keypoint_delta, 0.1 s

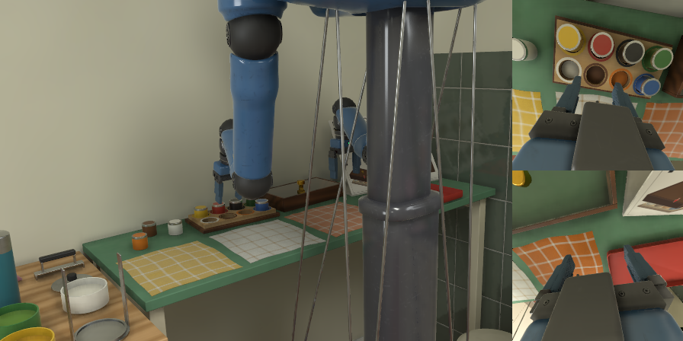R 286 427 1761, 0 100 1, 84 0 55, 94. L -112 444 1589, -12 97 22, 86 -1 51, 60. Base. Camera 537, -1 22 97, 100 6 0

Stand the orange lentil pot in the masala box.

L465500477499501500499500500 B500500500
